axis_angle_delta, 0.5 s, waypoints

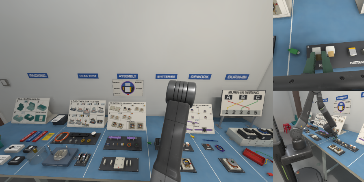R 522 3 64, 61 16 -78, 26 -97 0, 14. Base. Camera -79 28 742, 89 28 -35, 30 -96 0

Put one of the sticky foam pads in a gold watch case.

position: -6.9 -7.4 2.0; rotation: 0.97 -0.23 0.07 0.1; gripper: 1.0
base: 0.0 0.0 0.0
